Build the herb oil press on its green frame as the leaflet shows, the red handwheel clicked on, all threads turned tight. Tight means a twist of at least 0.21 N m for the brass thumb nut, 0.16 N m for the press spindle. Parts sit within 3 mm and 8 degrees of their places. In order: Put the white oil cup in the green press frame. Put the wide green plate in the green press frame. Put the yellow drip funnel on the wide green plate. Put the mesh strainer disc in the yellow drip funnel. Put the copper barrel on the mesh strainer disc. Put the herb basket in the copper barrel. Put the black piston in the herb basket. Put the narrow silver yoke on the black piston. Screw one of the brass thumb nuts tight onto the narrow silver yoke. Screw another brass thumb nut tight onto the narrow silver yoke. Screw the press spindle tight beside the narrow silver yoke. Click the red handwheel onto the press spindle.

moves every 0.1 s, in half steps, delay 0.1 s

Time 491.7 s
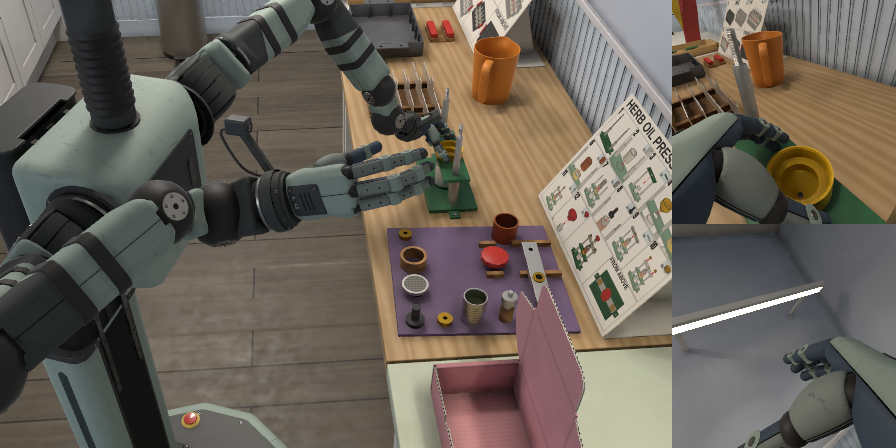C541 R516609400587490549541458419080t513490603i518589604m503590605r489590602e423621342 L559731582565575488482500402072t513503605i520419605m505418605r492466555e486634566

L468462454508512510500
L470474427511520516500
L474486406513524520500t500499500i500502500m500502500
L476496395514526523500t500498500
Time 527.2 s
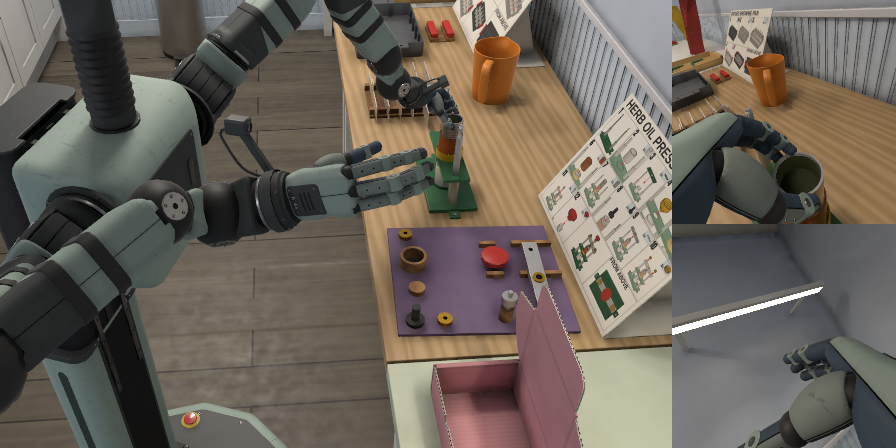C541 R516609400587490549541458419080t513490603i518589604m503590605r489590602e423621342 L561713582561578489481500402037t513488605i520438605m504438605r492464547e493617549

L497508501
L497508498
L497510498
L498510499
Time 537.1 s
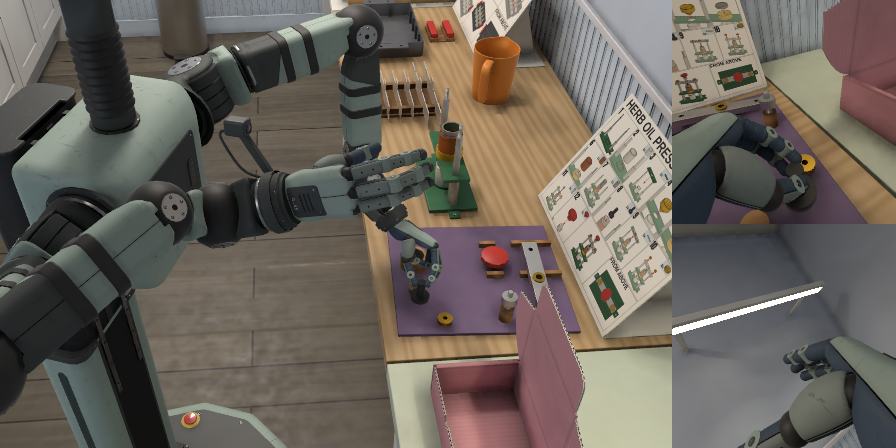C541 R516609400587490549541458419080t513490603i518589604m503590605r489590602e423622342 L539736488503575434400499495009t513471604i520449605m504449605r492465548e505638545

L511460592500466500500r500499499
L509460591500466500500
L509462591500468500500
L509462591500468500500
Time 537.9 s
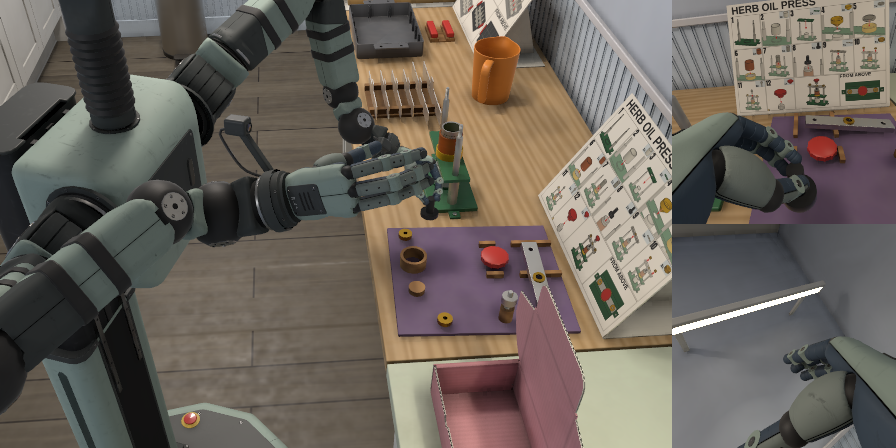C541 R516609400587490549541458419080t513490603i518589604m503590605r489590602e423622342 L545719528534575444415499447009t513471604i520449605m504449605r492464547e488620557

L513464593500468500500
L514464591503466499500
L516466592503466499500
L518466592500466500500
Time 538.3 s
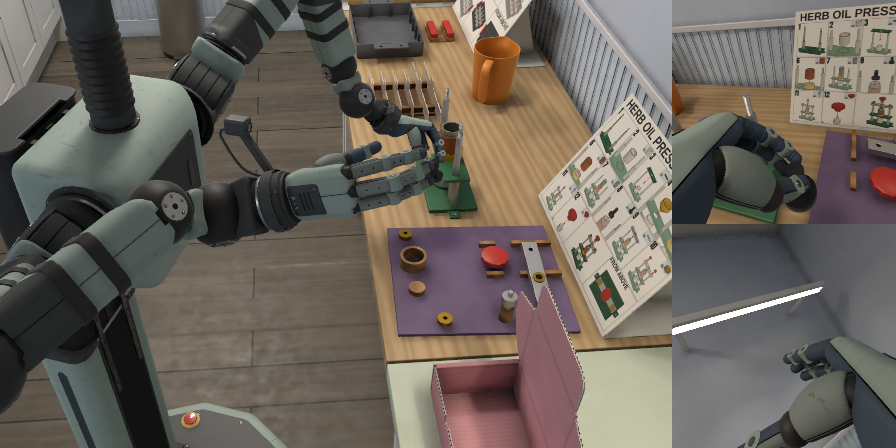C541 R516609400587490549541458419080t513490603i518589604m503590605r489590602e423622342 L549712549547575454431500428009t513471604i520449605m504449605r492464547e484612555

L522470589500466500500
L527472590500466500500
L531476586500468500500e503498495
L532480577502470501500e508506498
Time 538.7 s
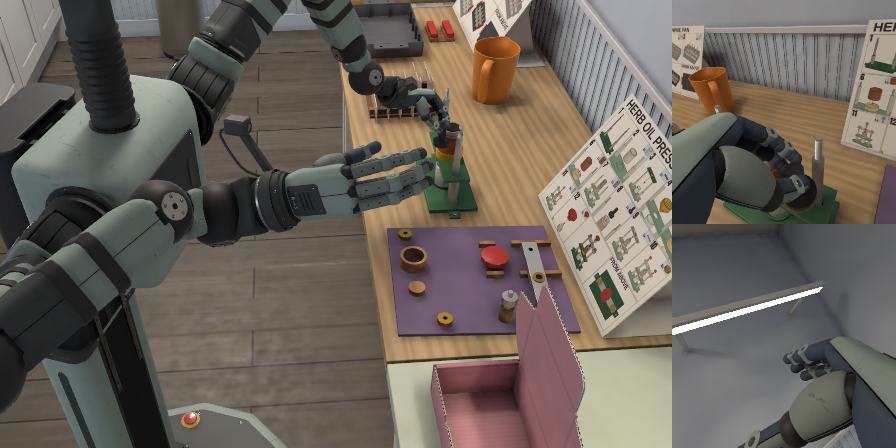C541 R516609400587490549541458419080t513490603i518589604m503590605r489590602e423622342 L555706569557575467451499413009t513471604i520449605m504449605r492464547e483609553

L528488565503474499500
L518502539501484498500
L507514519500492500500
L501510506
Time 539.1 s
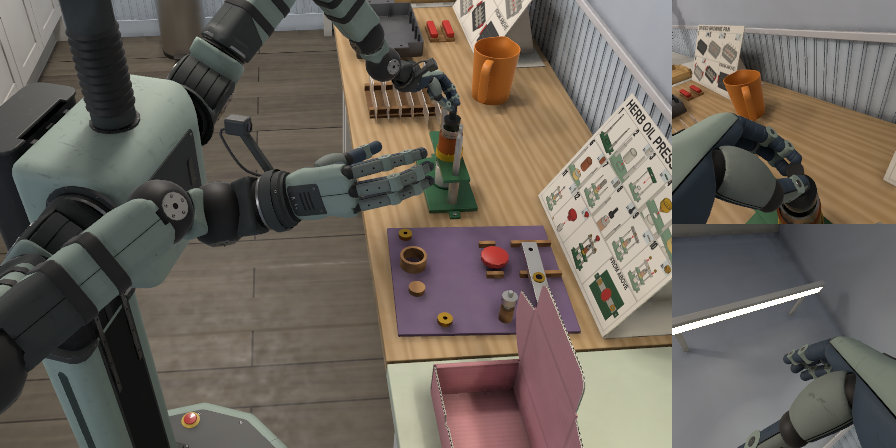C541 R516609400587490549541458419080t513490603i518589604m503590605r489590602e423621342 L561705581561575476464500407009t513471604i520449605m504449605r492464547e485612554

hold
L497498498
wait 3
L497498498
hold
hold
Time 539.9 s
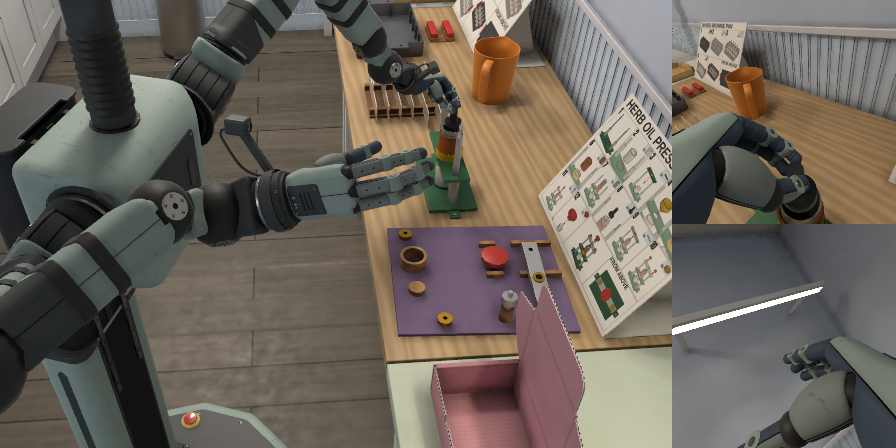C541 R516609400587490549541458419080t513490603i518589604m503590605r489590602e423621342 L561706582562575477465500406009t513471604i520449605m504449605r492464547e486613554

L498498496
L499498494505500503500
L499500494508500505500
L499500494
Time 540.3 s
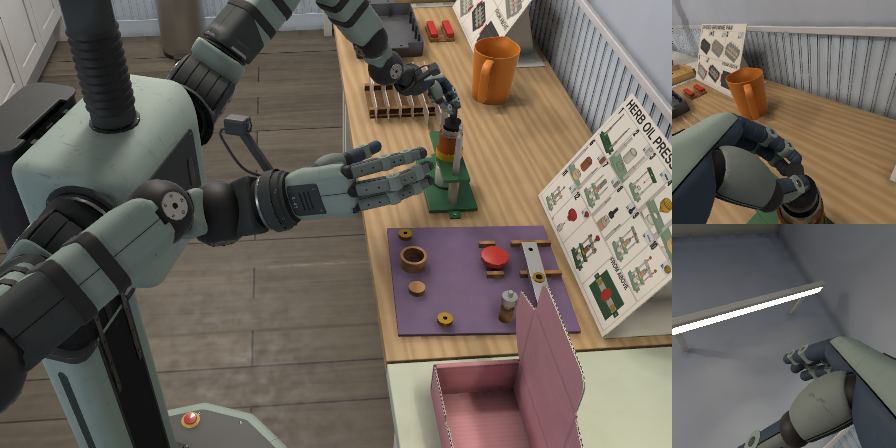C541 R516609400587490549541458419080t513490603i518589604m503590605r489590602e423621342 L561706581560577480465502406009t513471604i520449605m504449605r492464547e487612552

hold
L496500500
hold
L497504501
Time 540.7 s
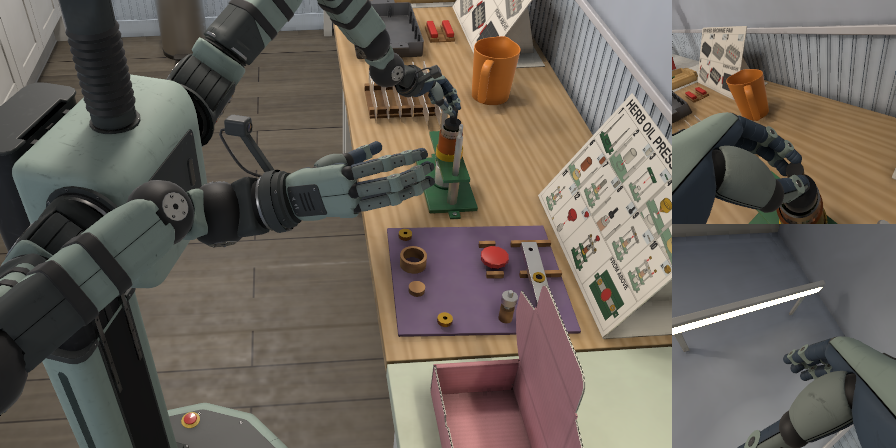C541 R516609400587490549541458419080t513490603i518589604m503590605r489590602e423621342 L561707581560578480465503406009t513471604i520449605m504449605r492464547e487612552

L498506499
L498508499i498510496
L498508499
L497508501
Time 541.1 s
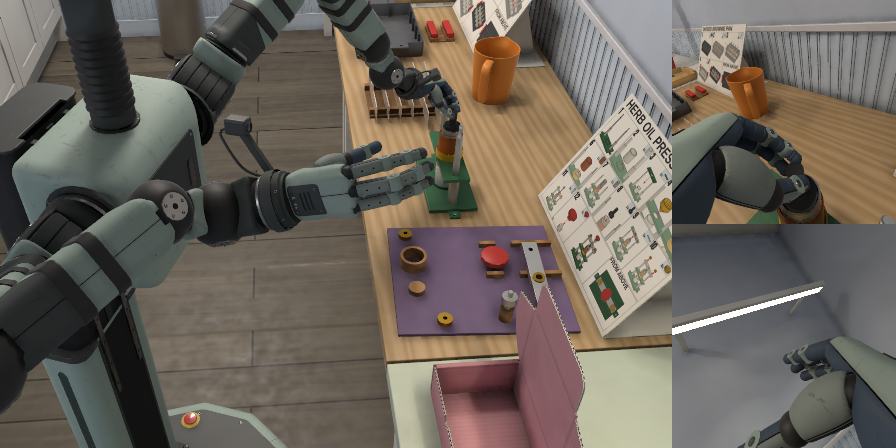C541 R516609400587490549541458419080t513490603i518589604m503590605r489590602e423621342 L561709581560578480465503406009t513471604i519449605m504449605r492464547e488614552

L497508501
L497508501
L497510501
L497508501
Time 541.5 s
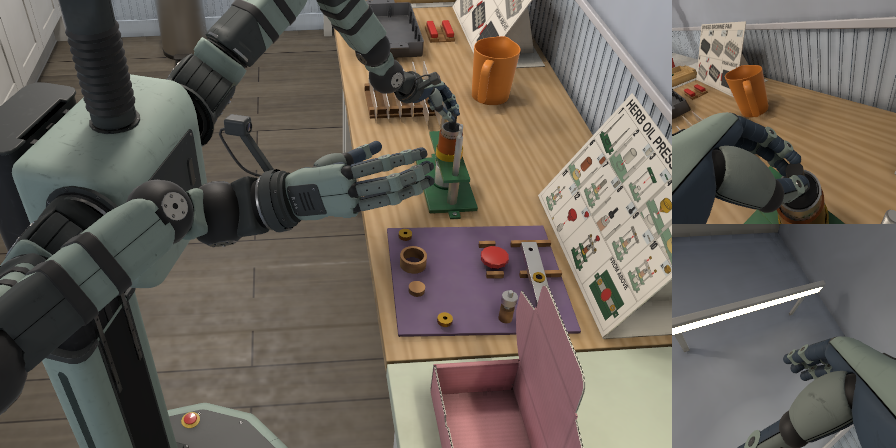C541 R516609400587490549541458419080t513490603i518589604m503590605r489590602e423621342 L561711581560578480465503406009t513471604i519449605m504449605r492464547e489616553

L497508501
hold
hold
hold
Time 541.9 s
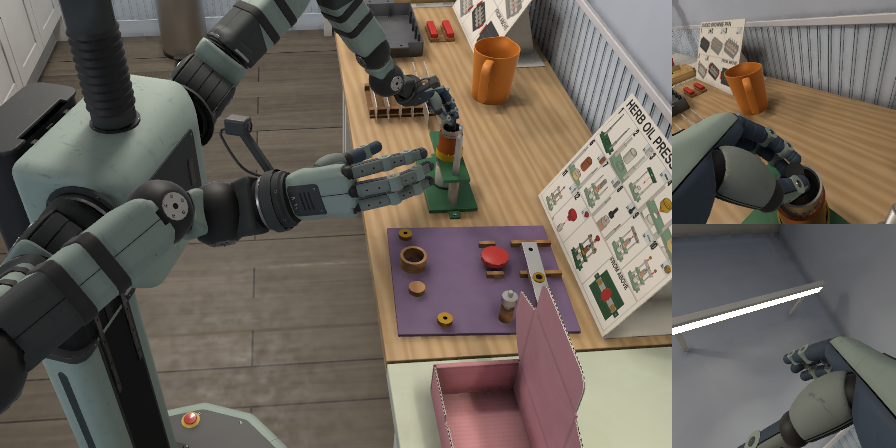C541 R516609400587490549541458419080t513490603i518589604m503590605r489590602e423621342 L561713581560578480465503406009t513471604i519449605m504449605r492464547e489617554

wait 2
Lt501492498i500505499m500504499
Lt500499500i500501500m500501500
Lt500501500i500499500m500499500
hold
Lt500500499i500499500m500499500
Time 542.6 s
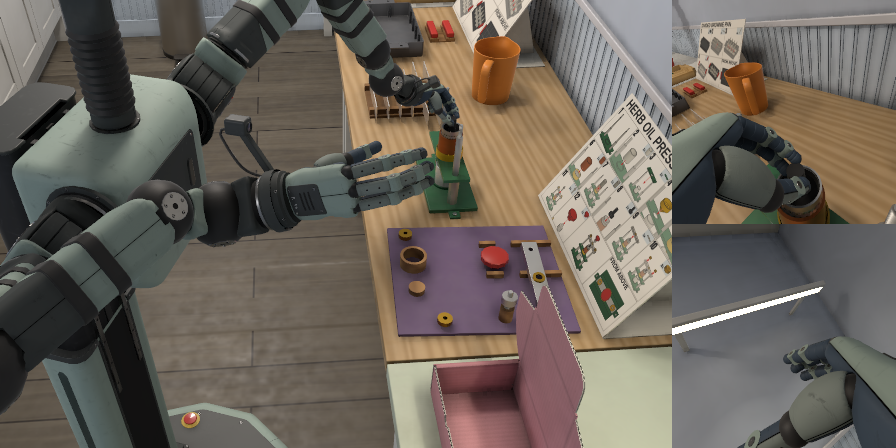C541 R516609400587490549541458419080t513490603i518589604m503590605r489590602e423621342 L561713581560578480465503406012t512473605i519448605m504448605r492464547e489617554

Lt500501500i500499500m500499500
Lt500505500i499495500m500495500
Lt500507500i500494500m500494500r500501504
Lt500505500r500501505
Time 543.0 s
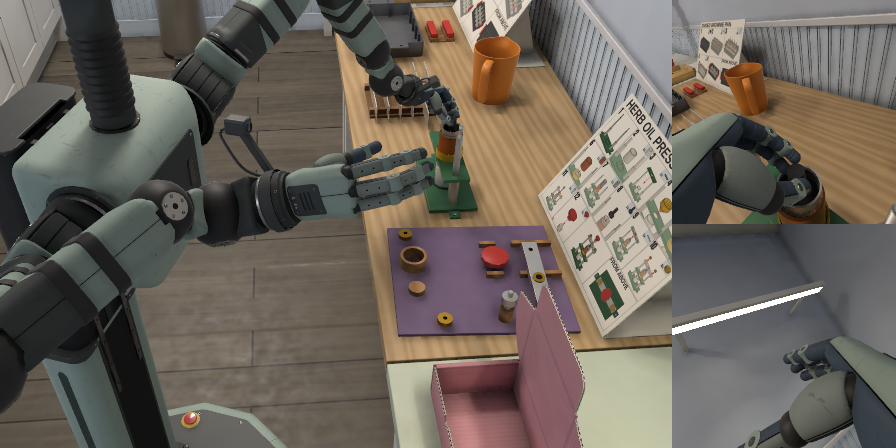C541 R516609400587490549541458419080t513490603i518589604m503590605r489590602e423621342 L561713581560578480465503406018t512476604i519445605m504445605r492464547e489617554

Li501498500m501498500r500500506
Lr500501505
Lr500501504
hold
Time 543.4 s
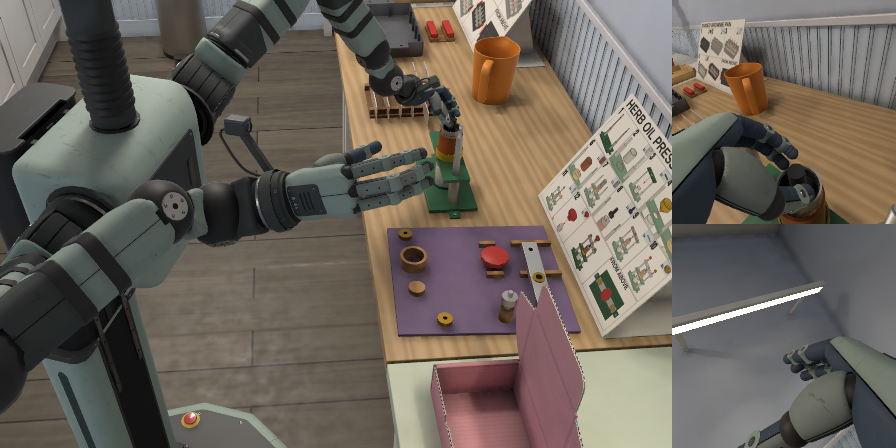C541 R516609400587490549541458419080t513490603i518589604m503590605r489590602e423621342 L561713581560578480465503406025t512479604i520442605m505442605r492466554e489617554

hold
L486484500
L477468500503502499500
L482456484507508504500
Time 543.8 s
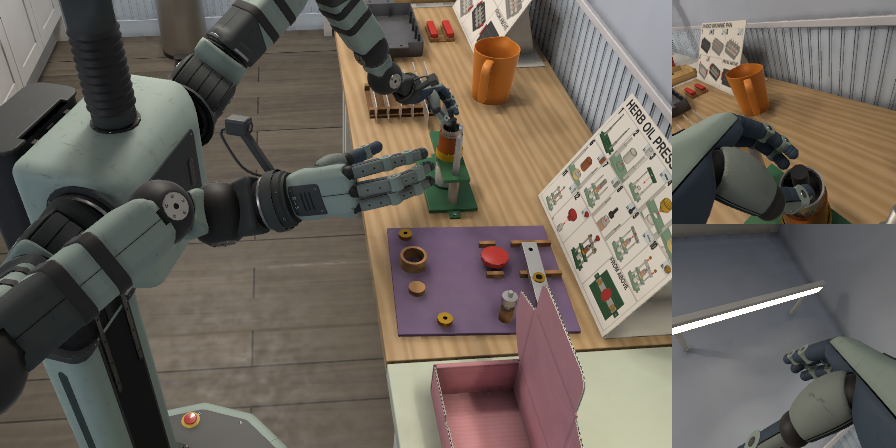C541 R516609400587490549541458419080t513490603i518589604m503590605r489590602e423621342 L559710581560578480465503407025t512480604i520442605m505442605r492466555e487614553

L495452459511516509500
L511458434514524511500
L523472418516528512500t500502500i500498500m500498500
L532488411518530513500m500497500
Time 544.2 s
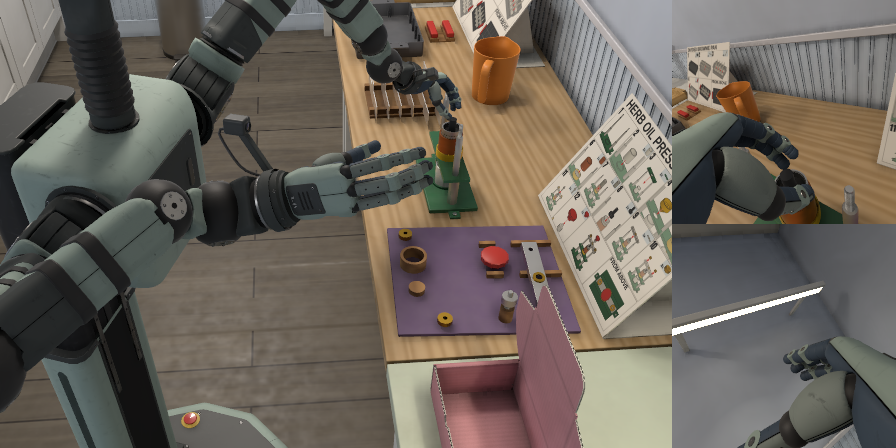C541 R516609400587490549541458419080t513490603i518589604m503590605r489590602e423621342 L561701569550584479450509414025t512480604i520442605m505442605r492466555e487606543

L535502411518530513500m500498500
L536514412518530513500t501504500i500496500m500496500
L538520413519530514500t501502500i500498500m500499500
L539524416519530514500t500505500i500496500m500496500
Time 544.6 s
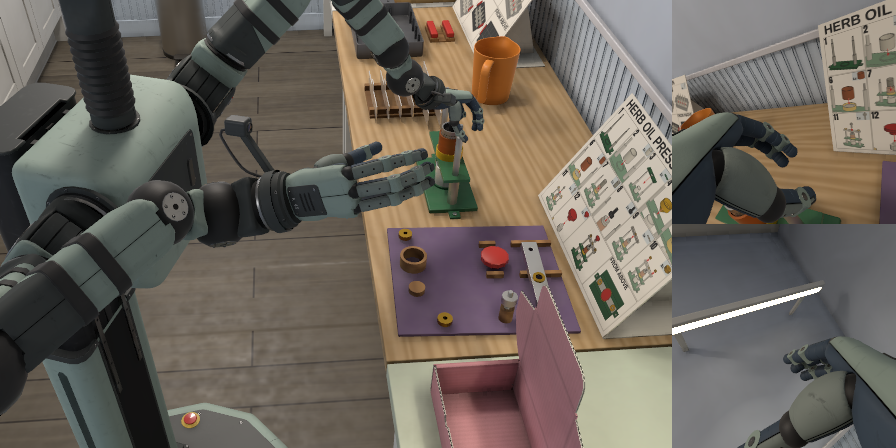C541 R516609400587490549541458419080t513490603i518589604m503590605r489590602e423621342 L569704550536591482431513429032t513483604i520438605m506438605r492466555e495606530

L540530414518530513500t500505500i500496500m500495500
L541534415518530513500i500496500
L542536418518530513500
L541538419518530513500
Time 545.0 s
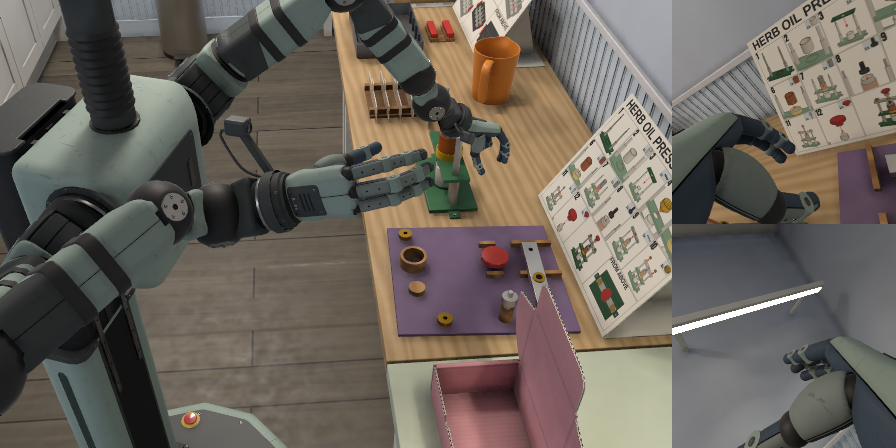C541 R516609400587490549541458419080t513490603i518589604m503590605r489590602e423621342 L578712532523597488415513449041t513487604i520434605m506433605r492466555e503613517

L541540419518530513500
L540542421518530513500
L542544422518530513500
L540544424518530513500
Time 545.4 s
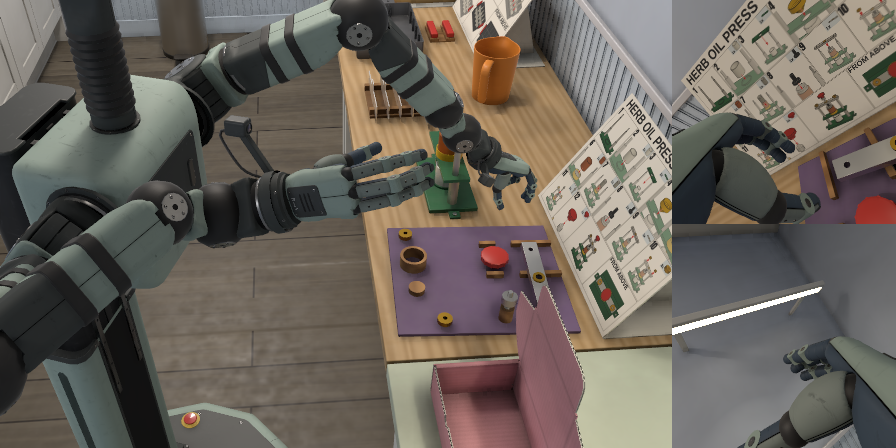C541 R516609400587490549541458419080t513490603i518589604m503590605r489590602e423621342 L587722514510599497405509471042t513488604i520434605m506433605r492466555e509624505

L539544426519530512500
L540546428517530511500
L539546434514526511500
L525542457511518509500
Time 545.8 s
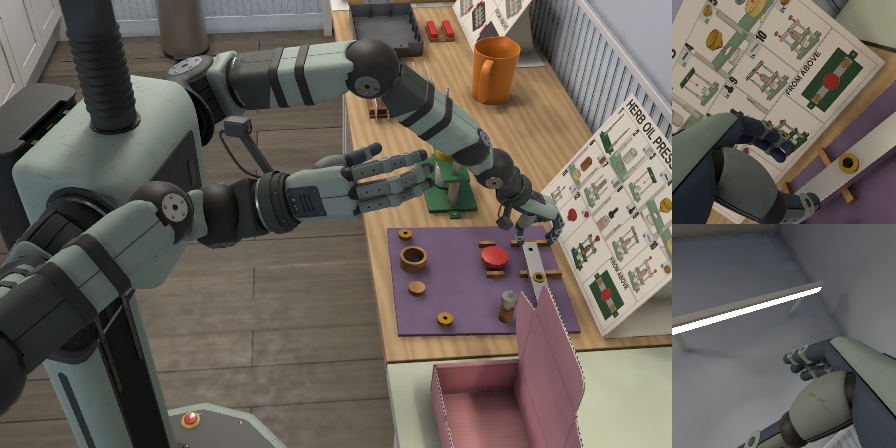C541 R516609400587490549541458419080t513490603i518589604m503590605r489590602e423621342 L595732499501600509400502493042t513488604i520434605m506433605r492466555e513641496

L511536479505510503500
L503518495
L499504502
hold
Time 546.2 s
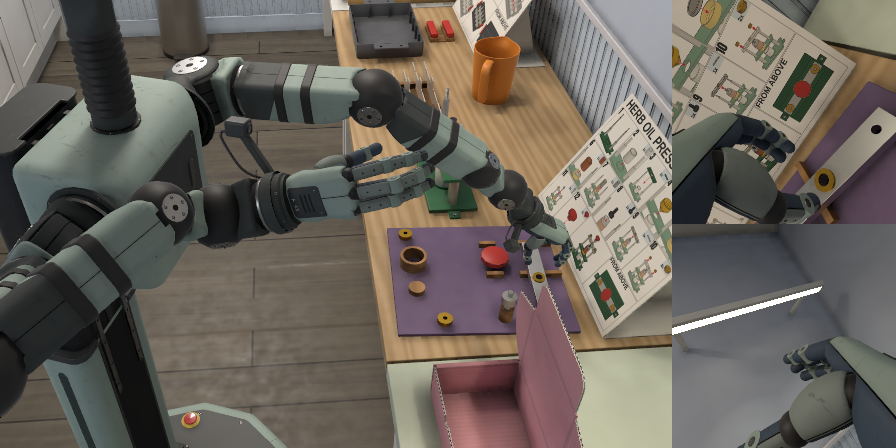C541 R516609400587490549541458419080t513490603i518589604m503590605r489590602e423621342 L597737496500599511400500497042t513488604i520434605m506433605r492466555e514647495

hold
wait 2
L498498503
hold
L498498503
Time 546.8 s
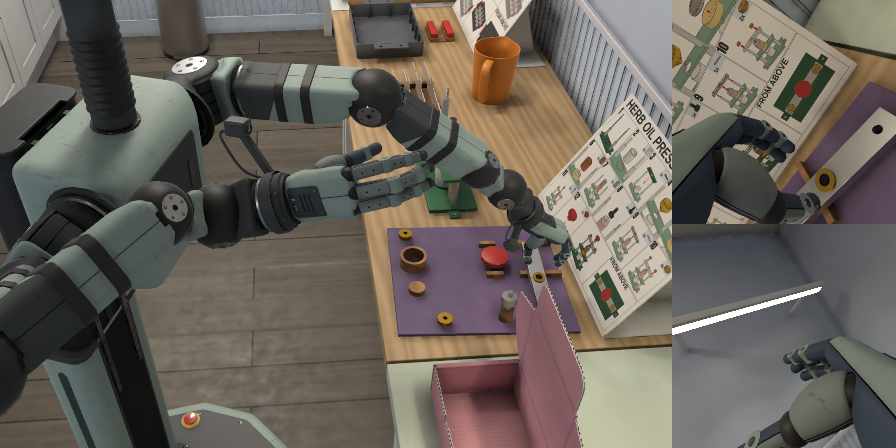C541 R516609400587490549541458419080t513490603i518589604m503590605r489590602e423621342 L597737497500599511400500497042t513488604i520434605m506433605r492466555e514647496

hold
hold
L499516502
L501536503
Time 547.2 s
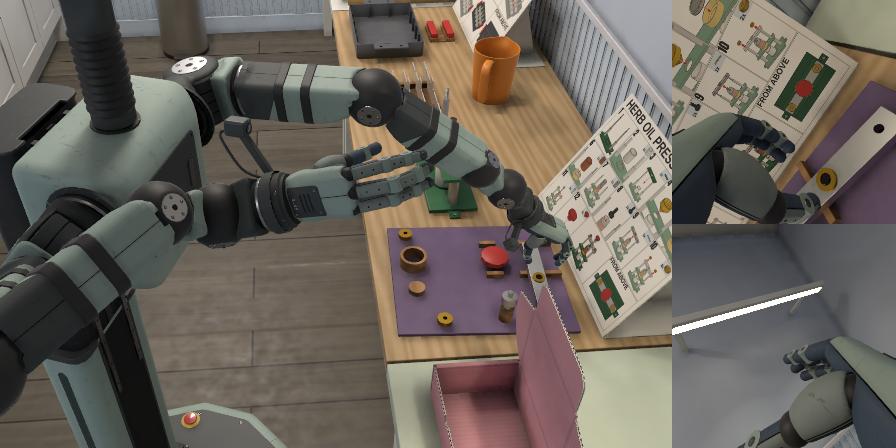C541 R516609400587490549541458419080t513490603i518589604m503590605r489590602e423621342 L597739497500599511400500497042t513488604i520434605m506433605r492466555e514649496

L500546504
L500546504
L499542506
L497534505
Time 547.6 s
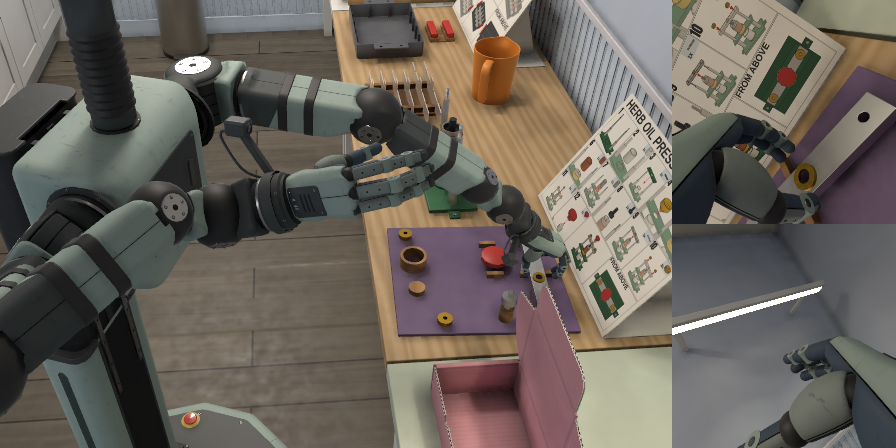C541 R516609400587490549541458419080t513490603i518589604m503590605r489590602e423621342 L598749497500599511400500497042t513488604i520434605m506433605r492466555e514659497

L496518502
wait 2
Lt500498500i500502500m500502500
Lt500494500i500505500m500505500
hold
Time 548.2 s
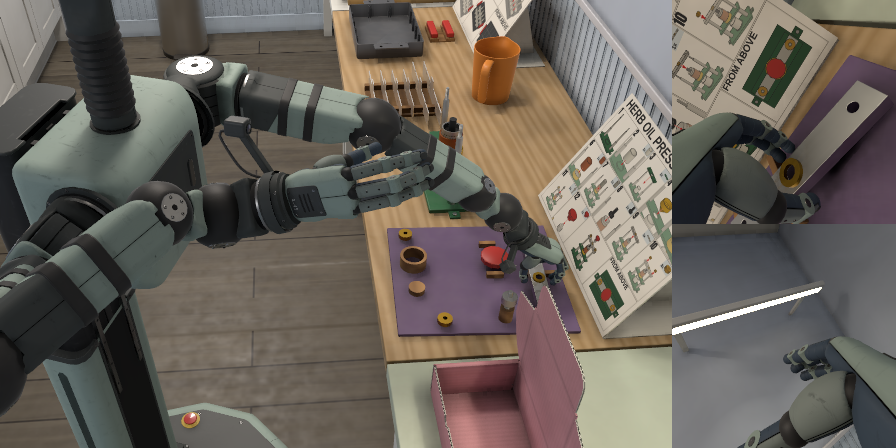C541 R516609400587490549541458419080t513490603i518589604m503590605r489590602e423621342 L598751498500599511400500497040t513487604i520434605m506434605r492466555e514662497

Li500505500m500505500
Lt500496500i500505500m500505500
Lt500496500i500505500m500505500
Lt500496500i500505500m500505500
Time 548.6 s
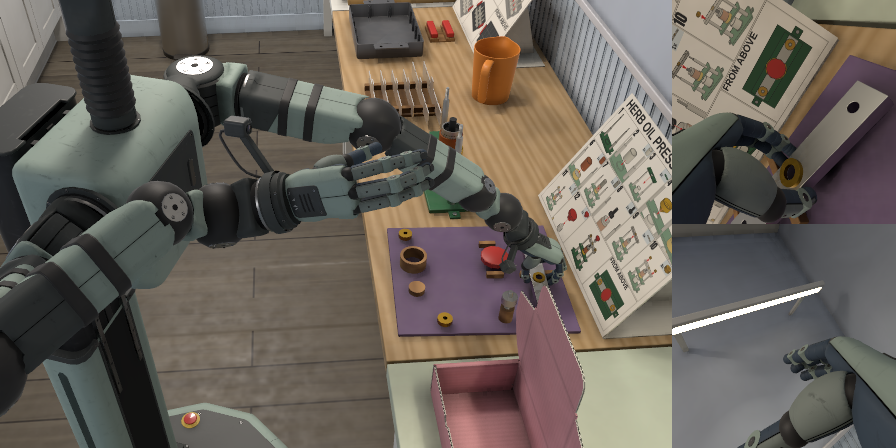C541 R516609400587490549541458419080t513490603i518589604m503590605r489590602e423621342 L598751498500599511400500497029t513482604i520441605m506440605r492466555e514662497

Lt500499500i500501500m500501500
Lt501487497i499507498m499506498r500500499
Lt502474491i498513496m499511495r500500497
Lt504466485i498517494m499516493
Lt504467486
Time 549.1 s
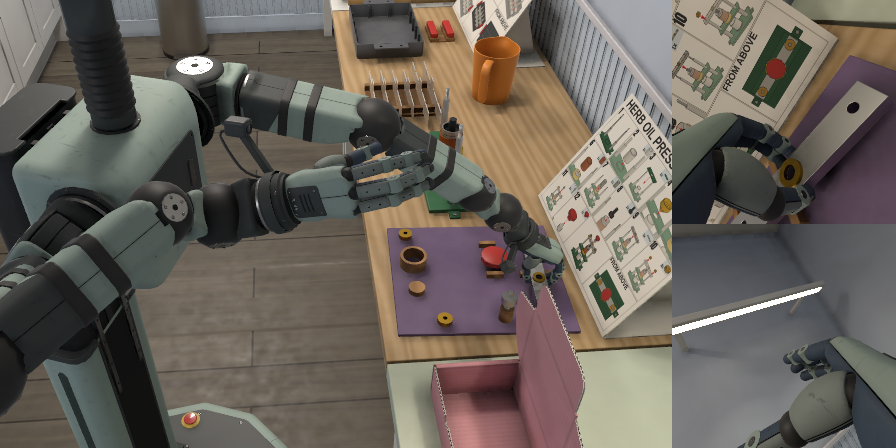C541 R516609400587490549541458419080t513490603i518589604m503590605r489590602e423621342 L598751497500599511400500497024t513479604i519443605m505442605r492466553e514662497

Lt504467486i498518494m500517493r500500498
Lr500500498
Lr500500498
L498494503
L498480503r500500498
L497464505
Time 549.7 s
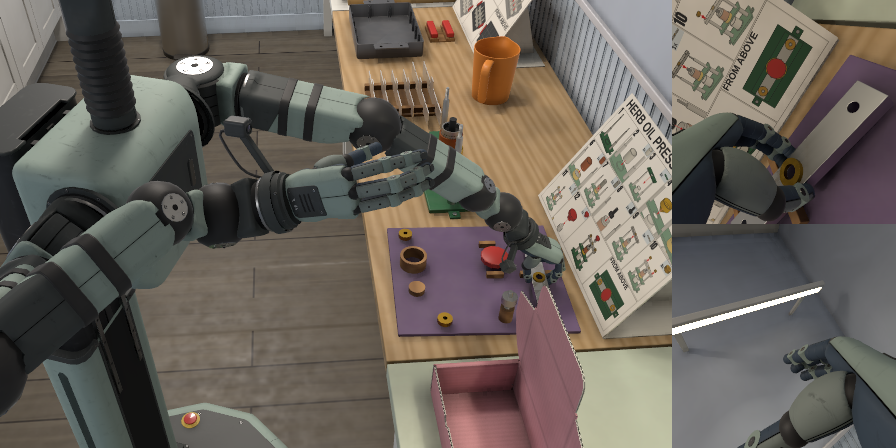C541 R516609400587490549541458419080t513490603i518589604m503590605r489590602e423621342 L598750498500599511400500497024t513479604i519443605m506443605r492466550e514660497

L489450517498500499500
L482440536r500499498
L477434556497498501500
L474432568497498501500
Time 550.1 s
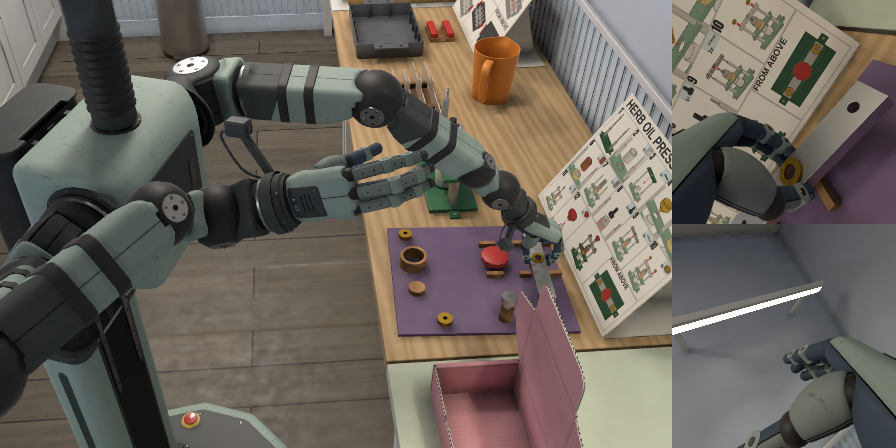C541 R516609400587490549541458419080t513490603i518589604m503590605r489590602e423621342 L595738505500599510400501497024t513479604i519443605m506443605r492465548e514645500

L471432576497498501500
L470434578497500501500r500499500
L467436579497500501500
L466438580497498501500e482446541
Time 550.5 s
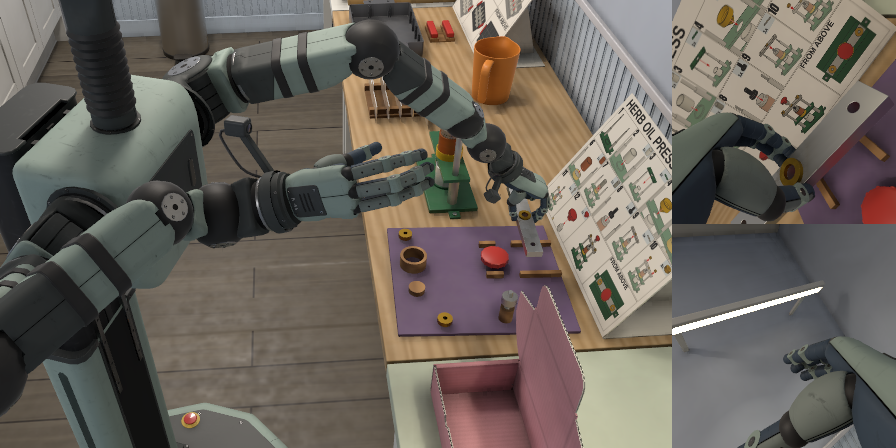C541 R516609400587490549541458419080t513490603i518589604m503590605r489590602e423621342 L589725521500600508400501496024t513479604i519443605m506443605r492464547e511629509

L465442582497498501500
L465444582497498501500
L464444584496498500500
L463446583
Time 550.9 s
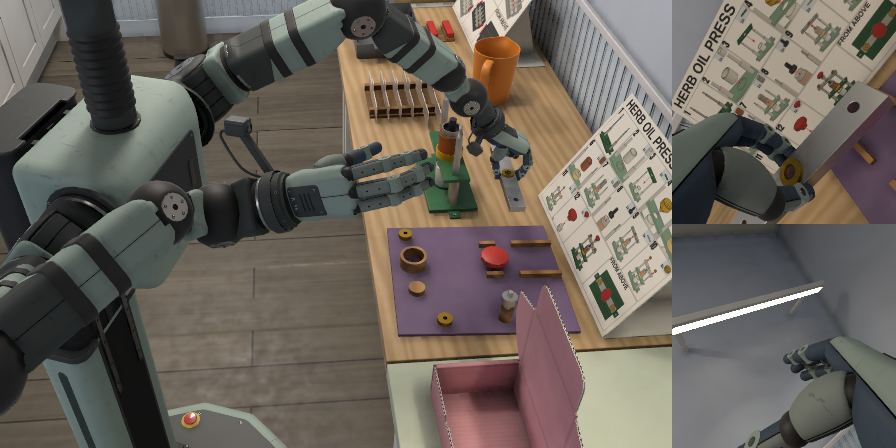C541 R516609400587490549541458419080t513490603i518589604m503590605r489590602e423621342 L582713539500600506400501494024t513479604i519443605m506443605r492464547e506618520

L463450583497500501500
L461452584497498501500
L460454586496498502500
L458456587
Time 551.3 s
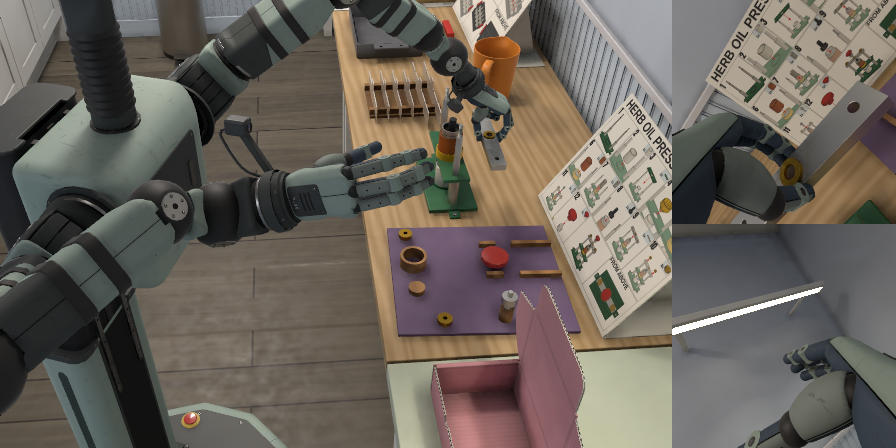C541 R516609400587490549541458419080t513490603i518589604m503590605r489590602e423622342 L574703557499600503400500493024t513479604i519443605m506443605r492464547e499612531

L457462588497498501500
L456468586
L458476578498498499500
L463486564498500499500
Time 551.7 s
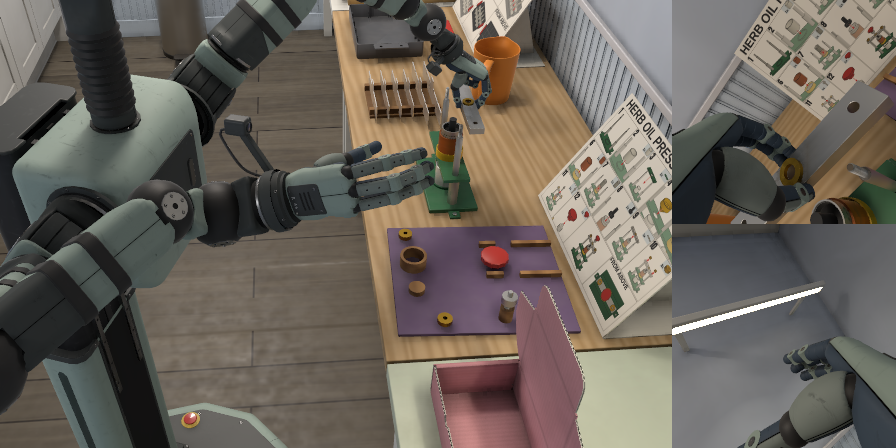C541 R516609400587490549541458419080t513490603i518589604m503590605r489590602e423622342 L565696576499600501400500492024t513479604i519443605m506443605r492464547e492610542

L475502541497500501500
L488512519
L494510506
L497502498
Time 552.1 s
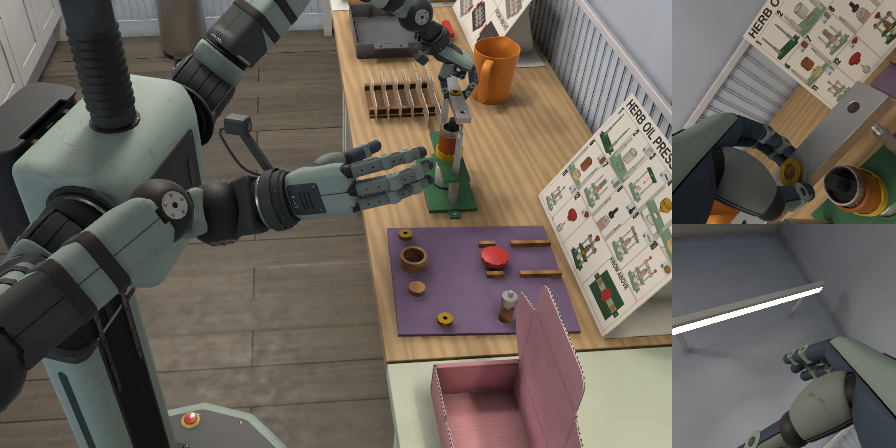C541 R516609401587490549541458419080t513490603i518589604m503590605r489590602e423622342 L562698582499600500400499492024t513479604i519443605m506443605r492464547e490612547

hold
hold
hold
hold
